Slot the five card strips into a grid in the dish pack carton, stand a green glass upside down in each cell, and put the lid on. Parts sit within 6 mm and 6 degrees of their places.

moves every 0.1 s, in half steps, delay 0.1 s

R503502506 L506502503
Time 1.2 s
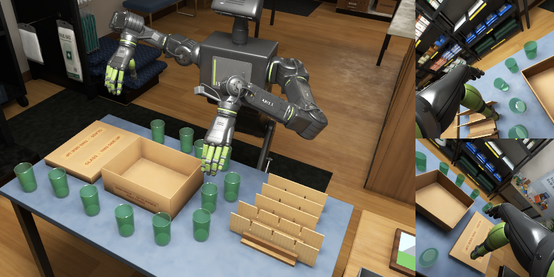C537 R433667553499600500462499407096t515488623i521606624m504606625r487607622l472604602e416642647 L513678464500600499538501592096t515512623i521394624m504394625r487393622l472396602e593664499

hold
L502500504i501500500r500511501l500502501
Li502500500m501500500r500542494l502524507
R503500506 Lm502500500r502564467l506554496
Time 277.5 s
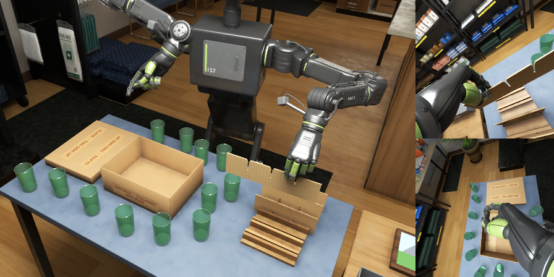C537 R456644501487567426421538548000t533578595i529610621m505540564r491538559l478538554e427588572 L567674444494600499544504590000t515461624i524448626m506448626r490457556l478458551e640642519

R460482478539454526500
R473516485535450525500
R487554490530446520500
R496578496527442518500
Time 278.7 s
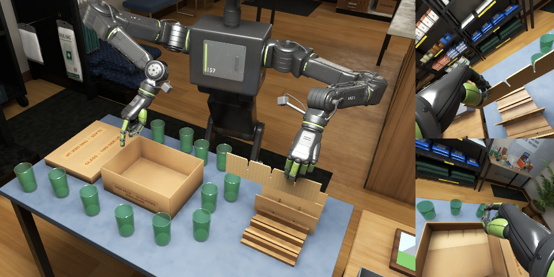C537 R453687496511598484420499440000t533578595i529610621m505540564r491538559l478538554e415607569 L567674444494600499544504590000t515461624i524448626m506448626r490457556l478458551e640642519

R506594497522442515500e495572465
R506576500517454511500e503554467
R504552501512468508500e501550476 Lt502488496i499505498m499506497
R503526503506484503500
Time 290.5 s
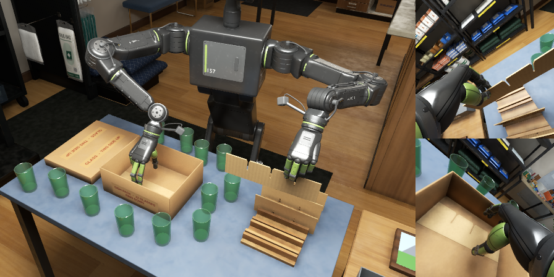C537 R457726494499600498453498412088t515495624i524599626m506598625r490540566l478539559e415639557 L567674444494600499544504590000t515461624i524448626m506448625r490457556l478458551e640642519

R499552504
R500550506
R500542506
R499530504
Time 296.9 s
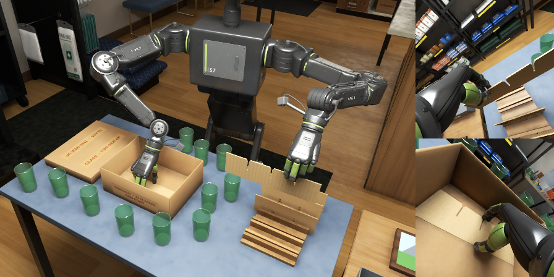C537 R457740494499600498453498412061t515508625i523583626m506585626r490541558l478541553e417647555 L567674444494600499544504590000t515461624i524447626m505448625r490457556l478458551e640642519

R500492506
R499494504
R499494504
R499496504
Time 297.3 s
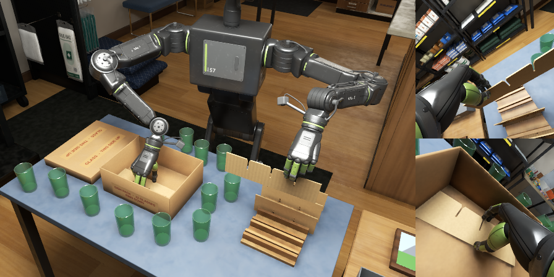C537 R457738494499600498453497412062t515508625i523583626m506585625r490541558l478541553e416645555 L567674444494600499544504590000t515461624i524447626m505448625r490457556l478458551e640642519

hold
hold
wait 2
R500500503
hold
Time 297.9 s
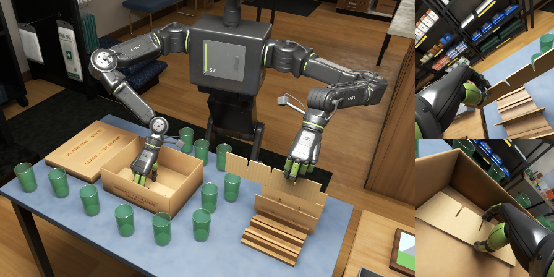C537 R457737494499600498453497412062t515508625i523583626m506585625r490541558l478541553e416645555 L567674444494600499544504590000t515461624i524447626m505448625r490457556l478458551e640642519

R500500506
R500500506
R499498504500502500500
R499494504
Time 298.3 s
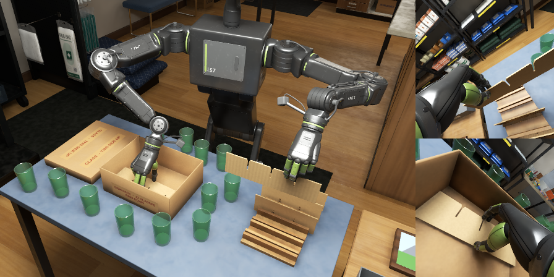C537 R457736494499600498453497412062t515508625i523583626m506585625r490541558l478541553e416645555 L567674444494600499544504590000t515461624i524447626m505448625r490457556l478458551e640642519

R500488506
R500482506
R499478504
R499476504
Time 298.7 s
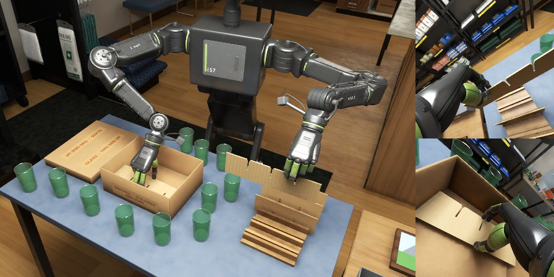C537 R457732494499600498452497412061t515508625i523583626m506585625r490541558l478541553e416642556 L567674444494600499544504590000t515461624i524447626m505448625r490457556l478458551e640642519

R499476504
R499474504
R500474506
R502476504
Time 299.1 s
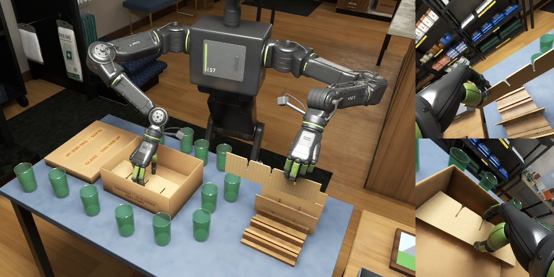C537 R457726495499600498452497412061t515508625i523583626m506585625r490541558l478541553e414638557 L567674444494600499544504590000t515461624i524447626m505448625r490457556l478458551e640642519

R500476503
R499474504
R499474504
R499476504
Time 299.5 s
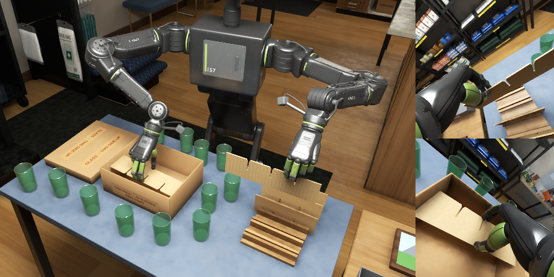C537 R457720494498600498452497412061t515508625i523583626m506585625r490541558l478541553e414635558 L567674444494600499544504590000t515461624i524447626m505448625r490457556l478458551e640642519

R500476503
R502476504
R500474506
R499474504
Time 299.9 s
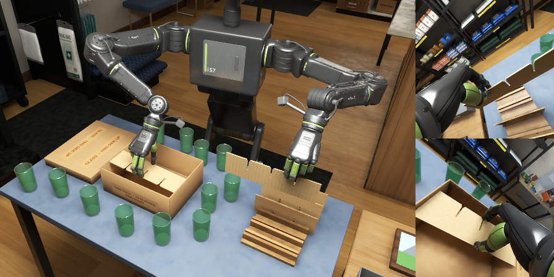C537 R457714494498600498452497412061t515508625i523583626m506585625r490541558l478541553e413631560 L567674444494600499544504590000t515461624i524447626m505448625r490457556l478458551e640642519

R500476503e507484493
R500476503
R500476506
R500476506
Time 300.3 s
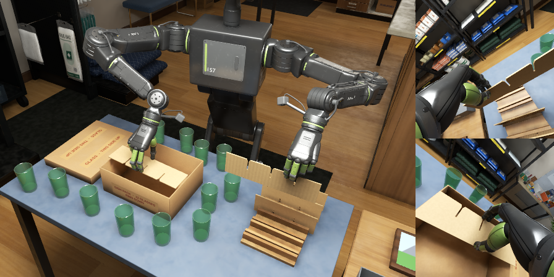C537 R457708494498600498452497412061t515508625i523583626m506585625r490541558l478541553e413627561 L567674444494600499544504590000t515461624i524447626m505448625r490457556l478458551e640642519

R499476504
R499480504
R500486503
R500494503
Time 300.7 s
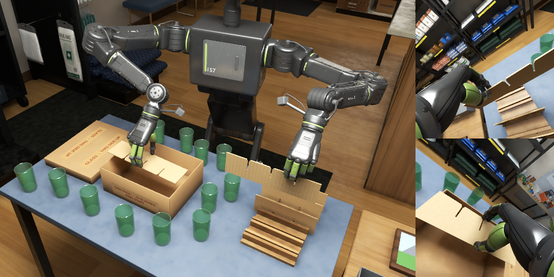C537 R457704494498600498452497412061t515508625i523583626m506585625r490541558l478541553e413624562 L567674444494600499544504590000t515461624i524447626m505448625r490457556l478458551e640642519

hold
hold
R488500510
R472498515500498500500 L497500506
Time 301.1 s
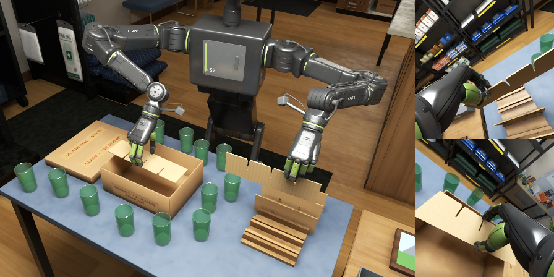C537 R456703495498600498452497412061t515508625i523583626m506585625r490541558l478541553e412624563 L567674444494600499544504590000t515461624i524447626m505448625r490457556l478458551e640642519

R455494521500496500500 L483502512500502500500
R444492527500496500500 L467506518500504500500
R440490528499496499500 L446512526500504500500
R438490527500494500500 L430516530500506500500
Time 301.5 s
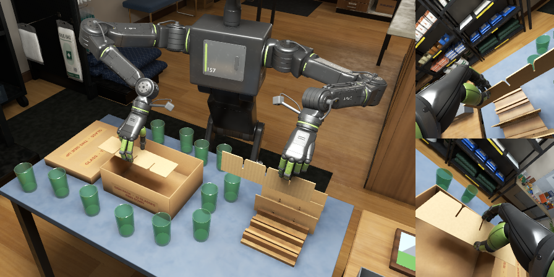C537 R445701499499600497455497411061t515508625i523583626m506585625r490541558l478541553e405625576 L561675447494600499545504589000t515461624i524448626m505448625r490457556l478458551e638642517

R438490527500494500500e479516549 L422516533500508500500
R438492527500496500500e480518550 L422516533500506500500
R440492528500496500500e486516544 L423516535500506500500
R441490527500496500500 L423516535499508501500
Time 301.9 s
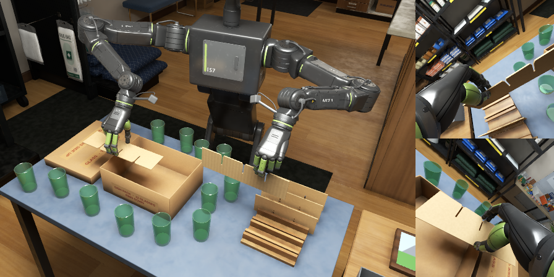C537 R432699504499600497459497409061t515508625i523583626m506585625r490541558l478541553e399628592 L543679454495600499550503586000t515461624i524448626m505448625r490457556l478458551e630645510

R441488527500496500500 L423516535499508501500
R441490527501496501500e492520534 L424518533500506500500
R440490526500496500500e496516527 L424516533500506500500
R440492526500494500500e498510523 L423516535500508500500e427508461
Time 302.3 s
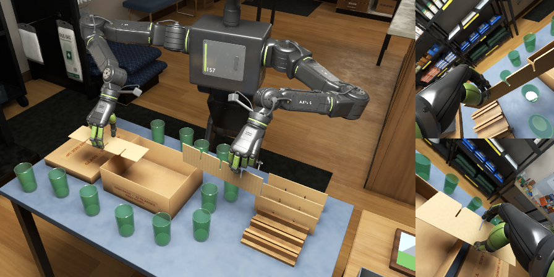C537 R420696509499600498461497408061t515508625i523583626m506585625r490541558l478541553e398631603 L528682460494600499554504584000t515461624i524448626m505448625r490457556l478458551e622646504

R441488527500494500500e499506521 L423518535500508500500
R443488528500496500500 L424516533500506500500
R441490527501496501500 L426518535501506501500
R443490526501494501500 L427518533500506503500
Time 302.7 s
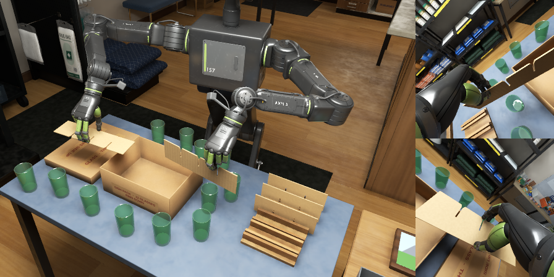C537 R405694514499600498465498406061t515508625i523583626m506585625r490541558l478541553e398636618 L509686468494600500559503581000t515461624i524448626m505448625r490457556l478458551e605648497

R443488526500494500500 L426518532499508501500
R443488526500496500500 L424516533500508500500i498507497
R444488527499496501500 L426516535500506500500e415508488
R447488527499496501500 L427516533500506500500
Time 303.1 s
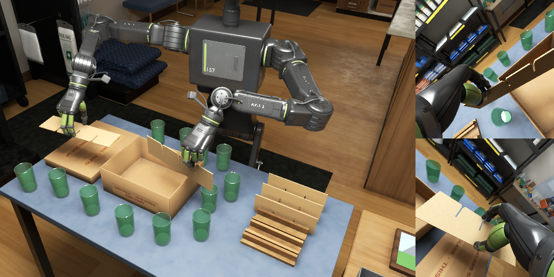C537 R393691519499600498468498405061t515508625i523583626m506585625r490541558l478541553e399638623 L494689473494600500563503578000t515461624i524448625m505448625r490457556l478458551e593651494

R454490522500496500500 L427516533500508500500
R467492518 L426518535499508501500
R485496510501498501500 L427518533499506501500
L430516533501506501500
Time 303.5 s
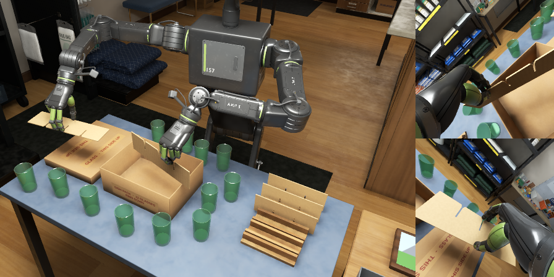C537 R383690523499600498471497404061t515508625i523583626m506585625r490541558l478541553e400640628 L474693481495600500567504574000t515461624i524448625m505448625r490457556l478458551e573653494

L444514527501506501500
R504500504 L464510521e452502510
L482504513499502501500
hold
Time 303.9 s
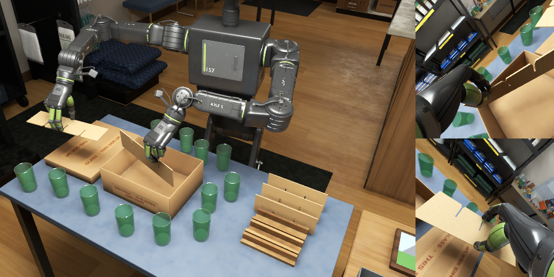C537 R383689523499600498471497404061t515508625i523583626m506585625r490541558l478541553e400640628 L465695485494600501570504572000t515461624i524448625m505448625r490457556l478458551e563653495

hold
hold
L507502501497500500500
L507504498494500500500
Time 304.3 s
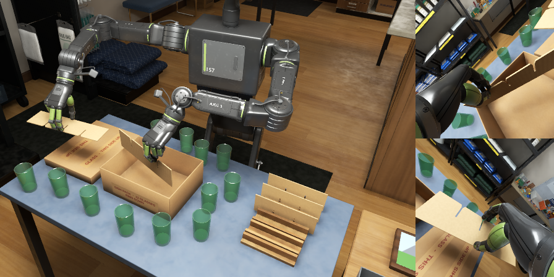C537 R383690523499600498471497404061t515508625i523583626m506585625r490541558l478541553e400640628 L465695485494600500570505572000t515461624i524448625m505448625r490457556l478458551e564653495

L508512497493500499500
L508520497493502499500
L507534498
L506546503499500501500
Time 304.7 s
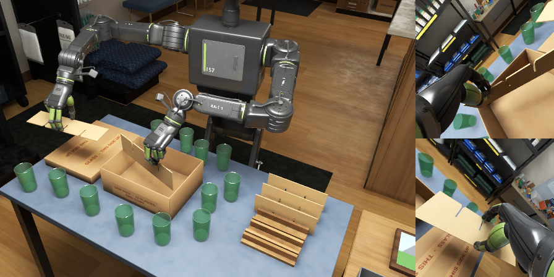C537 R383690523499600498471497404061t515508625i523583626m506585625r490541558l478541553e400640628 L466700484494600495570507571000t515461624i524448625m505448625r490457556l478458551e565655495

L503558503
L503566503
L503568506t502487495
L504566504e486530512
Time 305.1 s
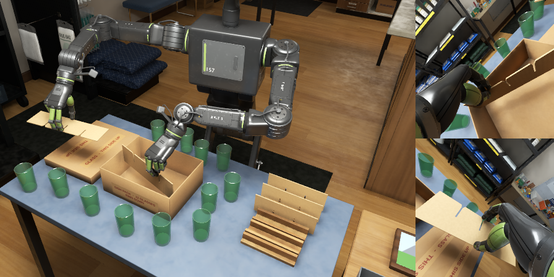C537 R383690523499600498471497404061t515508625i523583626m506585625r490541558l478541553e400640628 L466713483494600495570508571000t515461624i524448625m505448625r490457556l478458551e565664498

L504552504
L503536503
L503518503
L504506504
